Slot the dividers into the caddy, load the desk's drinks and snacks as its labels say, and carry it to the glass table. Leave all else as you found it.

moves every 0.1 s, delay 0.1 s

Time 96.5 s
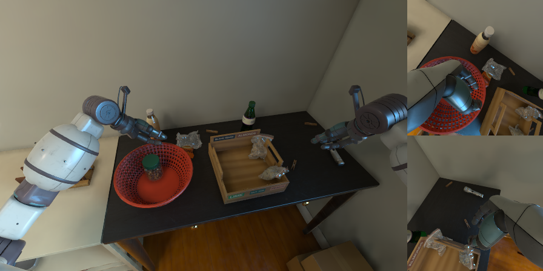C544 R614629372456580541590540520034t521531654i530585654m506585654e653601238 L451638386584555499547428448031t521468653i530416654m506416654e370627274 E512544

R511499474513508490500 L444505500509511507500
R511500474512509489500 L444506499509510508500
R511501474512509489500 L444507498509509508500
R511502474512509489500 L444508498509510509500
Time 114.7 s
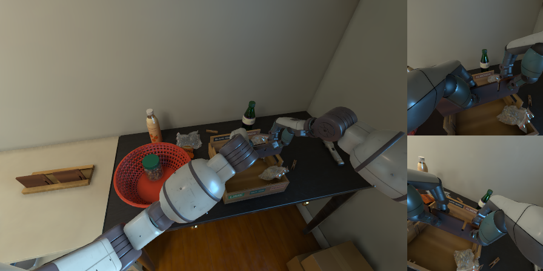C544 R572641383480598505478491597000t523545653i532566655m506567654e649597255 L547645374543588521522512403000t521454653i528433654m506433654e437652286 E512544

R501509500500500499500 L500510501
R501510500 L500509500
R501509500 L500509500
R499506500 L499506500
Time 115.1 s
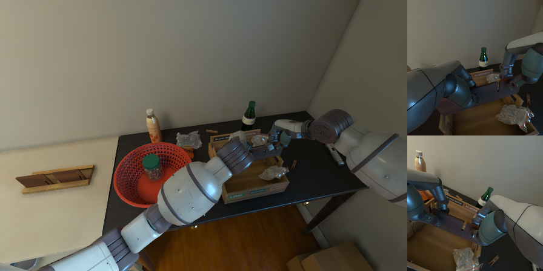C544 R572645384482598505479491597000t523545653i532566655m506567654e648598255 L547649375545587520521512403000t521454653i528433654m506433654e437653284 E512544

L497502500
R498500499 L497500499
R498500499 L497500499
R500504500500500501500t501523492i497482493 L499502499499500502500
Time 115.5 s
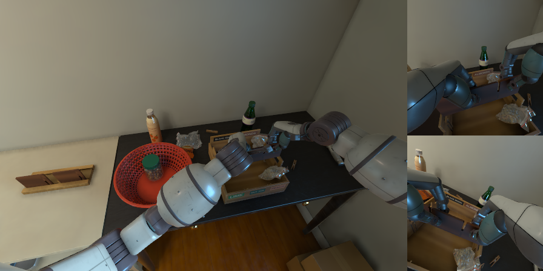C544 R572646383482598505479491597000t523545653i532566655m506567654e648599255 L547650374545587521521512403000t521454653i528433654m506433654e436653283 E512544

R502508500499500503500 L501504500499500504500
R503510501499500504500 L502506501499500504500
R504510501499500504500 L502506501499500504500e502498506
R503511501 L501508500e500499504
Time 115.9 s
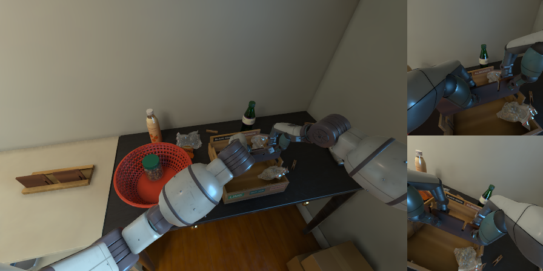C544 R572649384478597504479491597000t522545653i530565655m506566654e648600254 L547653374541589519521512403000t521454653i528433654m506433654e437653285 E512544

R502513500 L500511500e498500499
R501514500 L500514500
R501513500 L500513500
R501514500 L500514499
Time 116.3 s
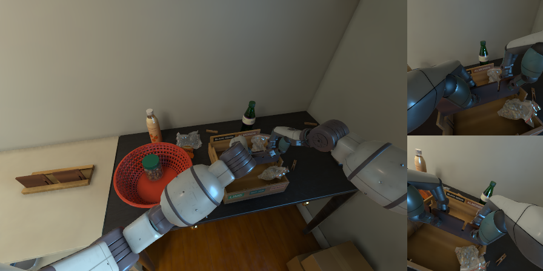C544 R572654384476597504479491597000t522545653i530565655m506566654e647602254 L548657375539590519521512403000t521454653i528433654m506433654e437653284 E512544

R501514500 L500514500
R501513500 L500514500
R501513500 L500513500
R501509500 L499508500
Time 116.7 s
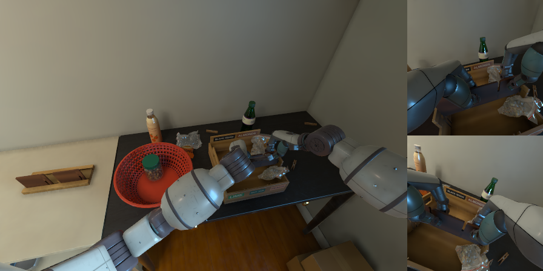C544 R572660384476597503479492597000t522545653i530565655m506566654e646604253 L548663374539590519521511403000t521454653i528433654m506433654e437654281 E512544

L499502500
hold
hold
hold
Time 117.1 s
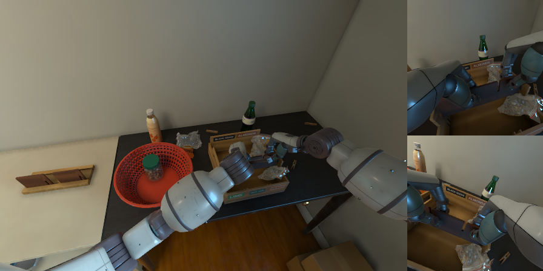C544 R573662384476597504479491597000t522545653i530565655m506566654e645605253 L548664374539590519521511403000t521454653i528433654m506433654e437654281 E512544

hold
hold
R501500500
hold
Rt501524491i499482492
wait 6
Lt502478492i501515494
hold
L499500500
R501505500e501498500 L500505500
R501511500501500501500 L500511500501500501500
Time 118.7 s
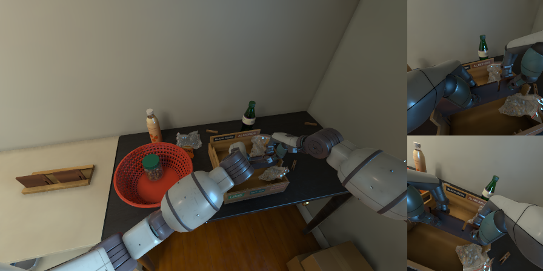C544 R572662384476597504479491597000t521545653i528565655m506566654e646605253 L548665375539590519521512403000t521454653i530433654m506433654e437654281 E512544

R502516500 L500516500e496501497
R502519499 L500517499501500500500e495502497
R502519500501500500500 L500517500501500500500
R502523499 L500520500501500501500
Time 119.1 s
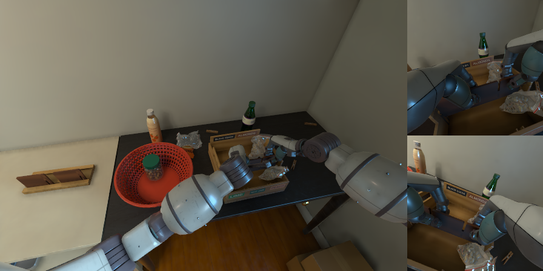C544 R573667384475597505479489597000t521545653i528565655m506566653e645606253 L548670375539590521521513403000t522453653i530433654m506433654e436655280 E512544

R501519500 L500517500
hold
L500506501
hold
hold
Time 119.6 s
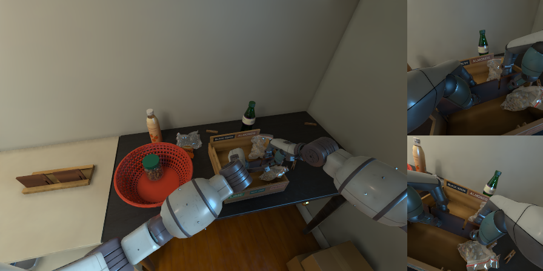C544 R573670384475597506479489597000t521546653i528565655m506567653e644608253 L548673375539590522521514403000t523453653i530433654m506433654e435656279 E512544

Rt500523491m501495498 Lt499479492i499516493m501507497
hold
hold
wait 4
R501502500 L500501501
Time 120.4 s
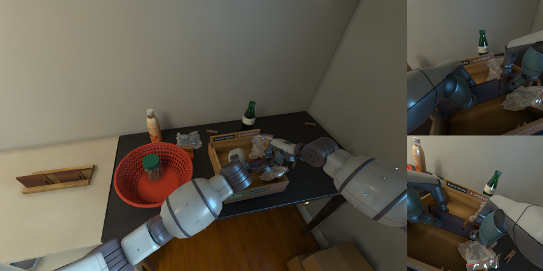C544 R573670384475597506480489597000t521546653i528566655m506567654e644608252 L548673375539590521521514403000t523453653i529433654m506433654e435655279 E512544

R501498500 L500497501
R500494501 L500494501
R500491500 L500490501
R500489500 L500488500
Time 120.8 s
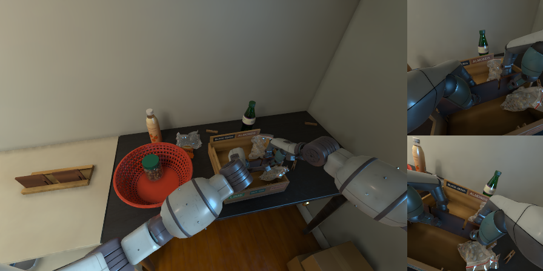C544 R572668383475597505480489597000t521546653i528566655m506567654e645607251 L547671374538590521521514403000t522453653i528433654m506433654e435655278 E512544

R500490499 L499491500
L499496500
R501499500 L500499500
hold
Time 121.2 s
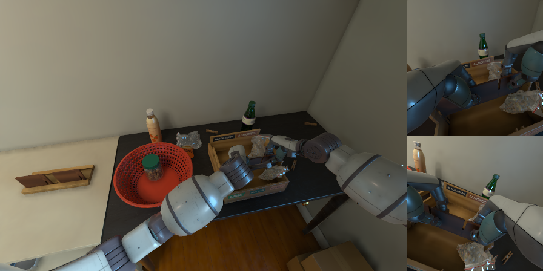C544 R572665383475597506480489597000t521546653i528566655m506567654e645606252 L547668374538590521521514403000t522453653i528433654m506433654e436655279 E512544

Lt498479492
hold
hold
hold
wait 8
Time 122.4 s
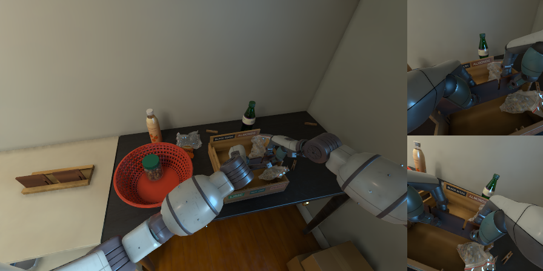C544 R573666383475597505480489597000t521546653i528566655m506567654e645606252 L548668374538590521521514403000t522453653i528433654m506433654e436655279 E512544

hold
R500495500 L499495500
R500489500 L499488500e499496507
R501485500 L500484501499501501500
R501485500499500501500 L500484501
R500484500 L499483500
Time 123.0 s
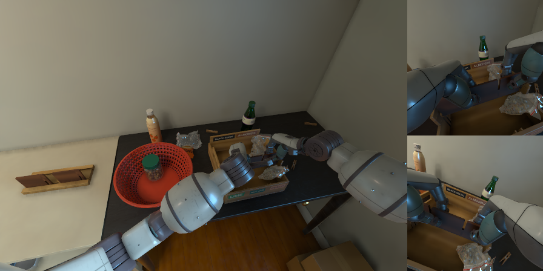C544 R573661384475597506480489597000t521546653i528566655m506567654e646604252 L548664375538590520520513403000t522453653i528433654m506433654e436654283 E512544

R500481500 L499480500
R500479499 L500478500
R500478499 L500478500
R500478500 L499478500
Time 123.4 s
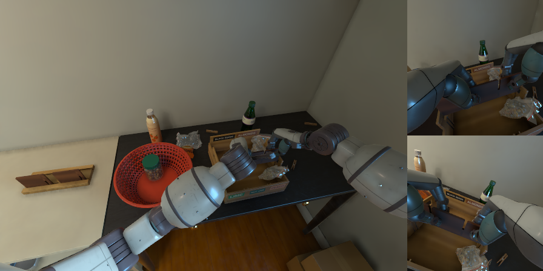C544 R573653383475597505480490597000t521546653i528566655m506567654e648601253 L547656374538590520520513403000t522453653i528433654m506433654e438653285 E512544

R500480500m500496498e505489504 L500479500e503496510
R500488500 L500488500e501497507
R500495500 L500495500e500498503
hold
